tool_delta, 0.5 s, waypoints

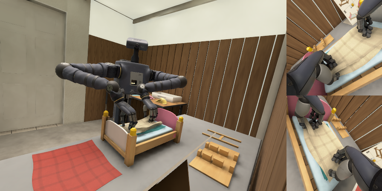R -51 285 676, -1 100 0, 97 1 -23, 28, tips 15 25 124, 21 68 125, 4 69 125, -13 68 121, -28 71 109. L 70 288 816, 4 100 -5, -66 6 75, 22, tips 16 -28 124, 21 -64 125, 4 -67 125, -12 -60 122, -28 -62 109. Base. Camera 390, 2 16 99, 99 -13 0

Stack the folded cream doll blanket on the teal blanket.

R501500501500500500501t500500500i500500500m500500500r500500501l500500500 L500512499510500500500t500500500i500500499m500501500r500500500l500501500 B500500500
